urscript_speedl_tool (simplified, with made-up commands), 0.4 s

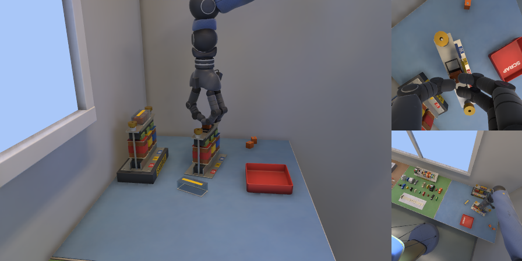R 26 317 965, 0 100 0, 72 0 -69, 1, tips 0 -13 158, 15 11 159, -15 10 160. Base. Camera 1322, 0 34 94, 100 1 0

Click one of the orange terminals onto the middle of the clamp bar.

speedl(in_tool([0.000, 0.001, 0.023, 0.00, 0.00, 0.00]), a=5)
rq_move(255)
set_thumb([0.000, 0.003, 0.000])
set_index([0.000, -0.003, 0.001])
set_middle([0.000, -0.002, 0.000])
set_base([0.000, 0.000, 0.000])
